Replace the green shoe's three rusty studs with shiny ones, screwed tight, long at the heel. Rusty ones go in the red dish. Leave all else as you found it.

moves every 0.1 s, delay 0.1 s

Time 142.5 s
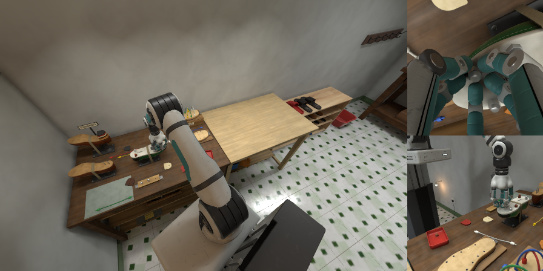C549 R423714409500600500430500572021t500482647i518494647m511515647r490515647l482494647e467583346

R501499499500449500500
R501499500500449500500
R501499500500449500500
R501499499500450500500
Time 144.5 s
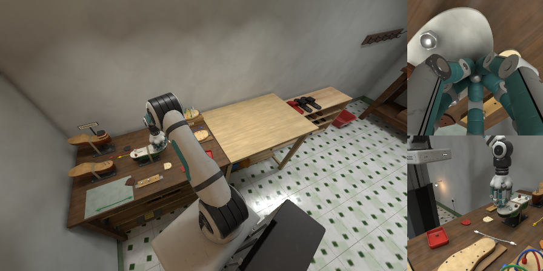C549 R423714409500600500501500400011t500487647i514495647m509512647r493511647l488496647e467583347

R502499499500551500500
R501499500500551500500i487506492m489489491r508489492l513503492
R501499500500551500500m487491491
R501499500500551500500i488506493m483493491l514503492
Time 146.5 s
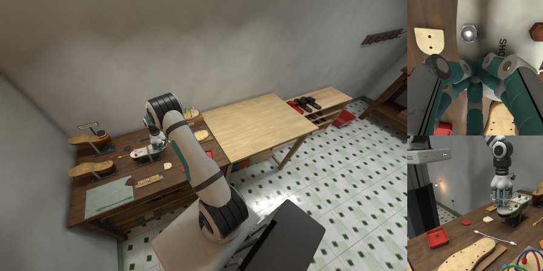C549 R423714408500600500567500574010t500487646i512495646m512506645r492511646l488496646e467583346

R501499500500551500500
R501499500500551500500
R502499500500551500500
R502499500500551500500
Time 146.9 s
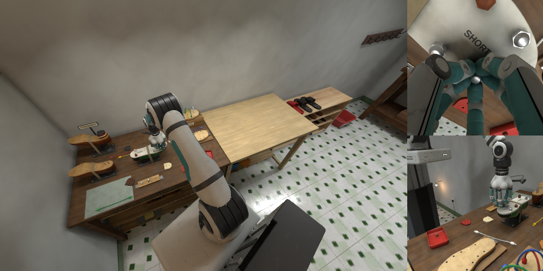C549 R423714408500600500600500505010t500487646i512495646m512506645r492511646l488496646e466583346

R502499500500551500500t499509495i489507492m493492494r507487492l513503492
R502499500500551501500
R502499500500542500500t499508496i490507494m494493496r506488493l512502494
R501499500500523500500t499506496i493507495m495496497r503487493l509502495
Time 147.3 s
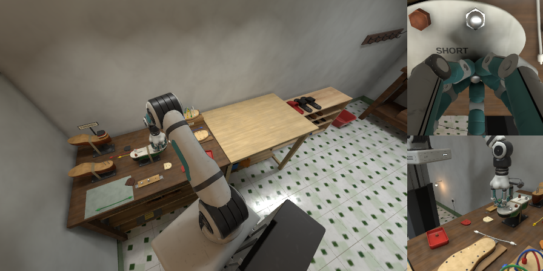C549 R423714409500600499578500437012t500487647i512494646m512506645r494514647l488495647e467583347

Rt499507496i492507495r501485493l510503494
Rt499508495i492508494m489495494r501483492l512504493
Rt499509495i490508494r502482491l514504492
Rt500506497i494505496m494496496r503490495l508503495
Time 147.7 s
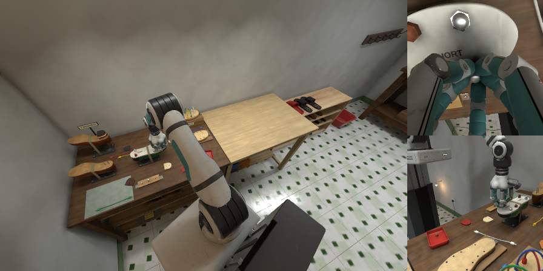C549 R423714409500600499574499433011t500487646i512495646m511507645r494514647l487495647e466583347

Rt500501499i499501499m500499499r500498499l501501499
R501499499t500499500i501499500m502500500r500501500l499500500
R501499499501499500500t500499500i501499500
R501498499501491500500t500499500i501500500m501500500r499501500l499500500
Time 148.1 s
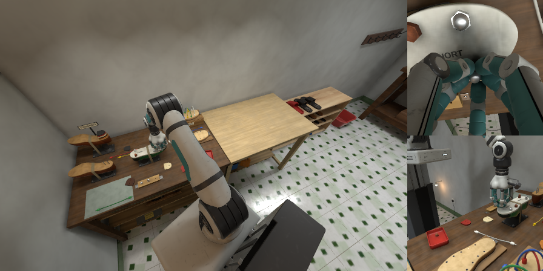C549 R423714409500600500575500433014t500485647i514494646m512508646r494515647l486494647e467583346

R501498499500472500500t500499500i501500500m501500500r499501500l499500500
R501499500500456500500t500497500i502500500m502502500r498503500l497499500
R501499500500450501500
R501499499500449501500
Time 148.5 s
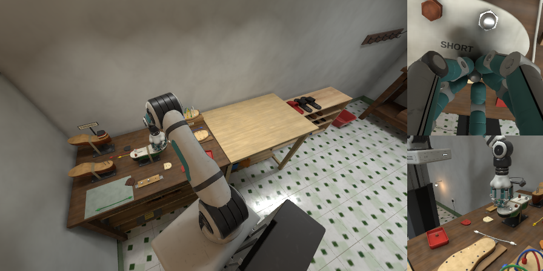C549 R423714408500600500599500485019t500483647i516494647m514509646r492517647l484494647e467582346

R501499500500449500500i501500500m500502500r498500500l498500500
R501499500500449500500i501500500m498503501r498498500
R501499499500450500500m497504501
R501499499500450500500l500501500
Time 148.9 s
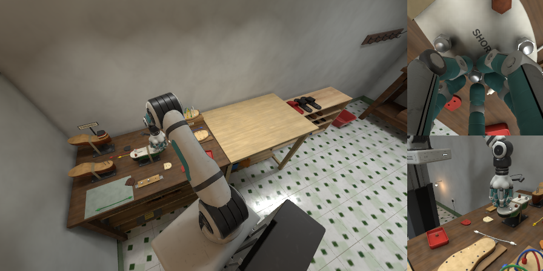C549 R423714408500600500581500559020t500482647i517494647m512512646r490517647l482494647e467582346

R501499500500449500500t500499500m499502500r499499499
R501499500500449500500i501501500
R501499500500449500500m500501500
R501499499500449501500
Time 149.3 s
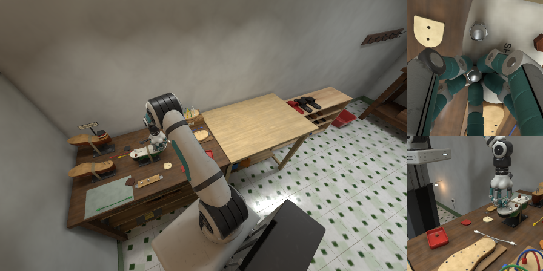C549 R423714409500600500516500599021t500481647i517494647m511514647r489515646l482494647e467583346

R501499499500450501500
R501499500500450500500
R501499500500449500500
R501499500500449500500
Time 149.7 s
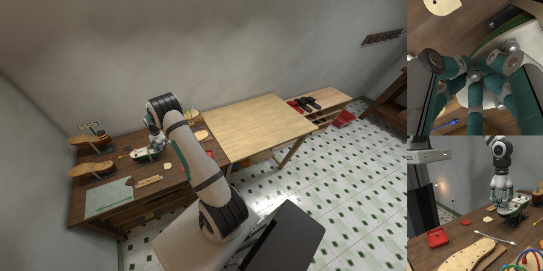C549 R423714409500600500442500581021t500481647i518495647m511514647r489515646l482494647e467583346

R502499499500450500500
R501499499500450500500
R501499500500449500500
R501499500500449500500
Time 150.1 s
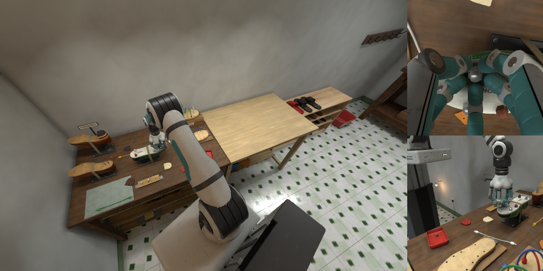C549 R423714409500600500402500517021t500481647i518495647m511514647r489515646l482494647e467583346

R501499499500449500500
R501499499500449500500
R501499499500450501500
R501499500500450501500
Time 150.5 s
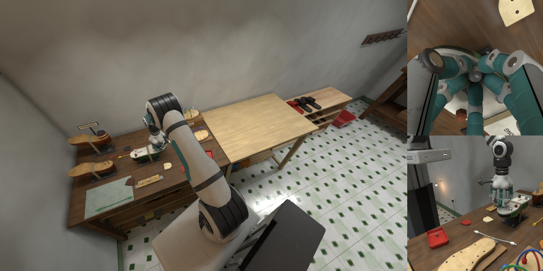C549 R423714408500600499418500443021t500481647i518495647m511514647r489515646l482494647e467583346

R501499500501449500500
R501499499501449500500
R501499499500450500500
R501499500500450500500
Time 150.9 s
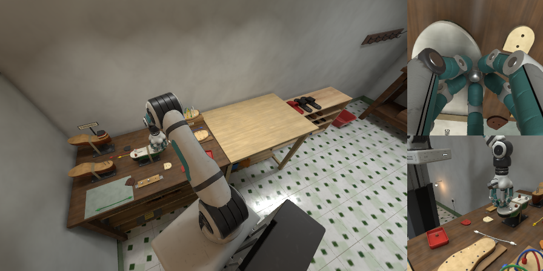C549 R423714408500600500481500402021t500481647i518495647m511514647r489515646l482494647e467582346

R501499500500449500500
R501499499500459501500t500503500i497501500m498498500r501498500l504501499
R501500499500480501500t500505500i495501500m497496500r502496500l506502499
Rt500505500m497496500l505502500
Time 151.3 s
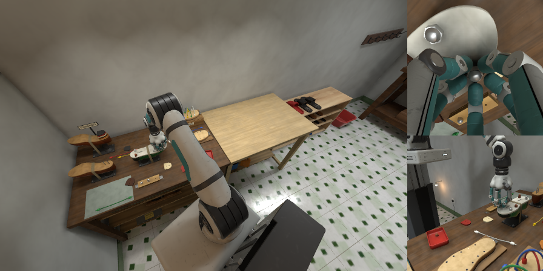C549 R423714408500600500537500407017t500484647i516495647m510513647r490514646l485495646e467582346

Ri495501500m497496500r503496500l505501500
R501500500500511500500t500499500i499500500m499500500r503496501l499499500
R501500500500531500500i500500499r502498500l499499499
R501500499500545500500t500505497i494502496m496494496r503496496l508502496
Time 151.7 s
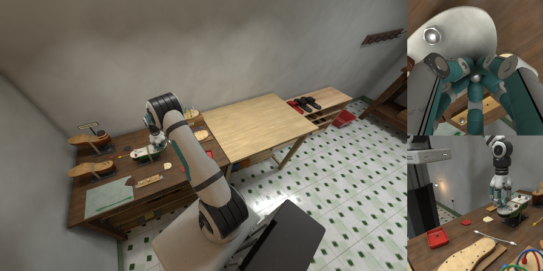C549 R423714409500600500516500401014t500484647i514495647m509512647r493512648l485496647e467582347

R501500500500550500500t500510495i488504493m493490493r505492493l513504493
R501500500500551500500t500512494i485505491m491488491r507488491l517505491
R501499500500551500500t500510495i486505492m490488492
R501499500500551500500l516503491
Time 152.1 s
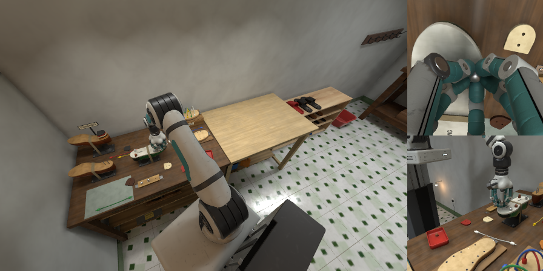C549 R423714408500600500443500418010t500487646i512496646m508510646r494512646l486497647e467582346

R501499500500551500500
R501499500500551500500
R501500500500551500500
R501500500500551500500
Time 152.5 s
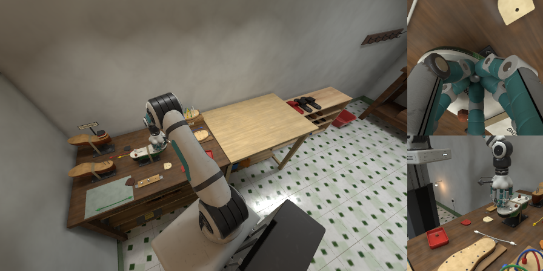C549 R423714409500600500402500482010t500487646i512496646m508510647r494512646l486497647e466583346

R501499500500551500500
R501499500500550500500m490489491r505489493
R501500500500550501500
R501499500500551501500
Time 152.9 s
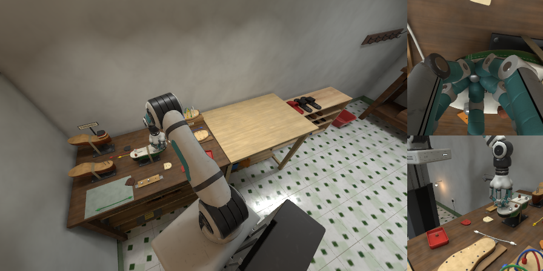C549 R423714409500600500417500556010t500486646i512496646m508510646r494511646l486497647e466583346

R502499500499551500500
R501500500499551500500
R501499499500551500500
R502499499500550500500
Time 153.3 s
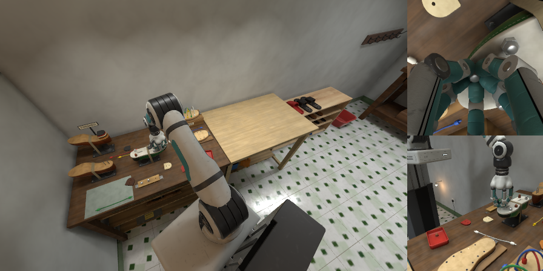C549 R423714409500600500481500598010t500486646i512496646m508510646r494511646l486496647e466583346

R501500499500550500500r505490495l517504491
R501499499500551500500
R501499499500551500500
R501500499500551500500
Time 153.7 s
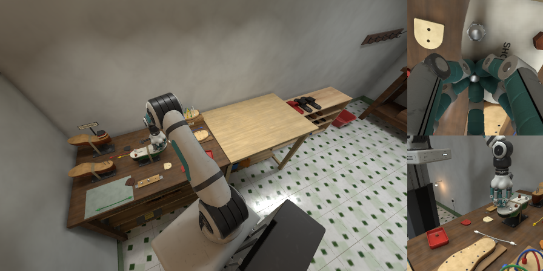C549 R423714409500600500555500583010t500486646i512496646m507510646r493511646l486497647e467583346

R501500499500551500500
R501500499500551500500r505490493l518503489
R501500499500551500500
R501500499501550500500i487505492m489490492r504490494l521496489
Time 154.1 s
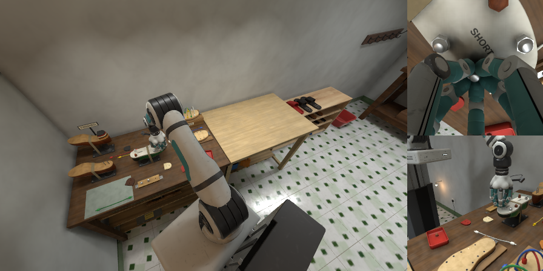C549 R423714409500600499598500520010t500486646i512496646m507510646r494511646l487501646e466583347

R501499499501550500500i487506492r504491495l517494492
R500499500500551500500
R500500500500551500500
R500500500500539500500r505492495l518494491
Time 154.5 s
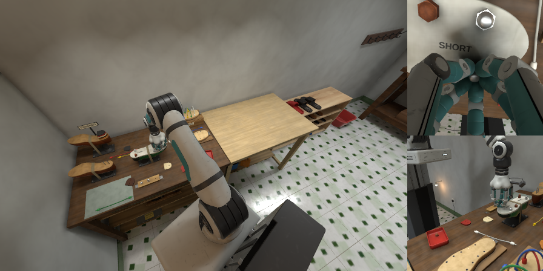C549 R423714409500600500584500446010t500486646i512497646m506510646r493511646l487500646e466583347

R500499500500518500500
hold
Rr506492495l518493491
R500500500501500501500
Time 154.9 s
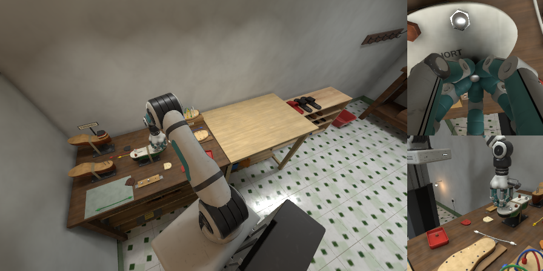C549 R423714409500600499574499433010t500486647i512497646m506511646r493511646l487500646e466583347

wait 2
R501499500500500500500
hold
Rt500511494r506494495
hold
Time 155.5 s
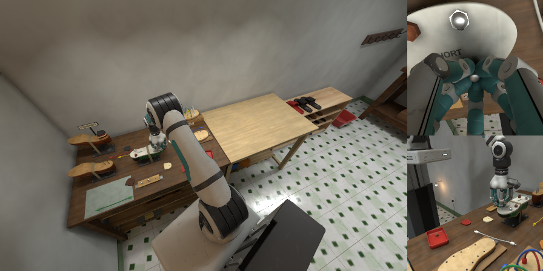C549 R423714409500600500574500432009t500486647i512497646m506510646r494511645l487499646e467582347

R501499499500500500500
hold
Rt499509495i491504495m494492494r502496498l514494493
Rt500506497i495502497m497495496r501496497l510496495
Rt500504498i495500498m499495497r501496498l507499497
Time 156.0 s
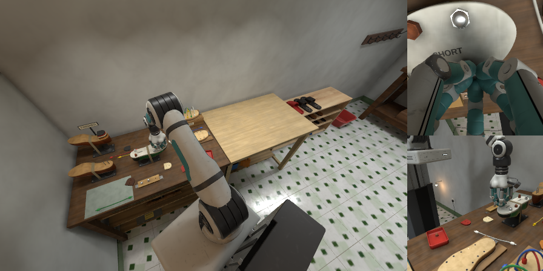C549 R423713409500600500574500432006t500488645i511499645m505509646r493509645l490496645e467582347

Ri494500497m498494496r502496497l508500496
Rt500503499i497500499m498496498r501497499l505500498
R501503500500499500500t500500499i501500500m500499500r499500500l501500500
Rt500499500i502500500m500501500r498501500l499500500
R501502500500499500500i502500500
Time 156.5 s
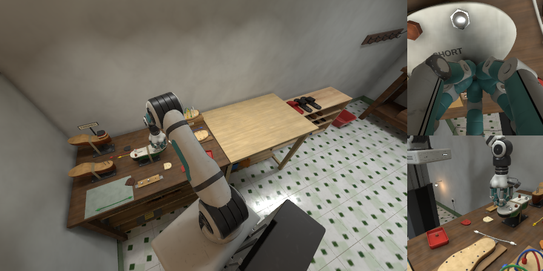C549 R423713409499600500574500433008t500488645i511499645m506510646r492510645l490496645e467582347

R501502499500491500500t500499500i502500500m501501500r498501500l498499500
R501502499500471500500t500498500i502500500m501501500l497499501
R501501499500455500500t500496500i503499500m502502500r498502500l495498501
R501501499500449500500m502502500r499501500l495498501
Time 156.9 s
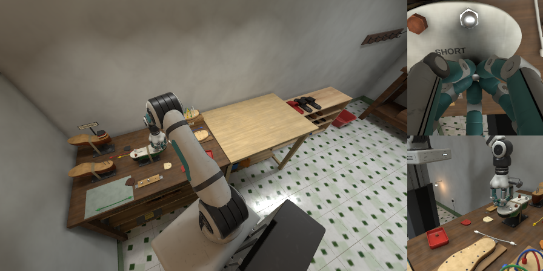C549 R423713409500600500590500457012t500486646i514499645m506512646r490511645l488495645e467582346

R501500500500448500500t500499500m503502500l496498501
R501499500501449500500r501500500l499499500
R501499499501449500500m501500500
R501499499500449500500i499500500m500499500l501501500
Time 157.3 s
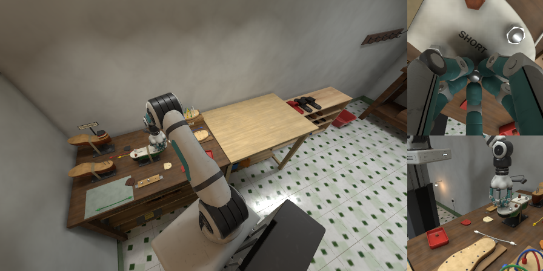C549 R423714409500600500594500534016t500484646i516498645m509514646r490512645l485494646e467582346

R501499500500449500500t500499500i500499500m501500500r500501500l500501500
R501499500500449500500t500498501i501498501r499502501l499500501
R501499499500449500500
R501499499500449500500m501501501
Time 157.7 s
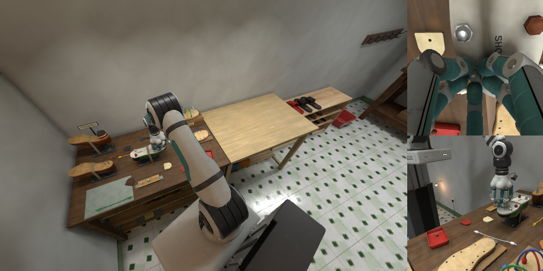C549 R423714409500600500543500590018t500483646i516496646m509514646r490513645l485494646e466582346

R501499500500449500500i501499500l499500500
R501499500500449500500i501499500l499500500
R501499500500449500500m501500500
R501499499500449500500r500501501l499500500
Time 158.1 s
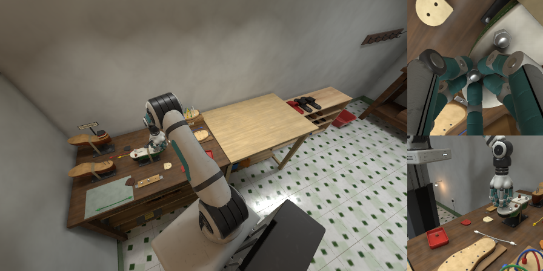C549 R423714408500600500466500594019t500482646i517495646m510515647r490514646l484494646e467582346

R501499499500449500500t500499500
R501499500500449500500
R501499500500449500500
R501499500500449500500
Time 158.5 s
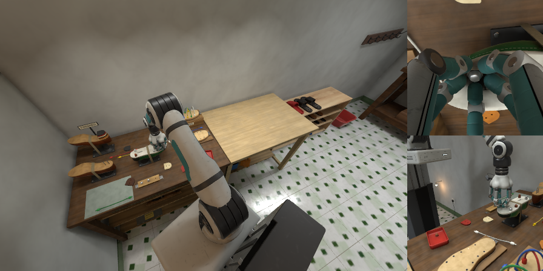C549 R423714409500600500410500543021t500481646i517495646m511515646r489515647l483494646e467582346

R501500499500461500500t500503500i498500501m498498500r502497500l503501500
R501501499500482500500t500505500i496501501m497496500r503495500l504502500
R501502499t500505500r503495500l504502500
R502503499t500505500i494502500m497496500r503495500l505502500
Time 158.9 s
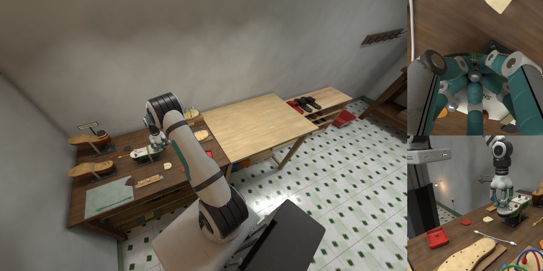C549 R423714409500600500400500499014t500484647i516495648m509513647r491512647l485495647e466583346

R502504499500513500500t500500499i499501499r500500499l500501500
R502504499499534500500t500505497i491503495m496495496r504494496l506502496
R501504499499547500500t500508495i486506491m492491493r506489493l511503493
R501504500500551500500t500511494i482511488m489489490r509485490l516503490
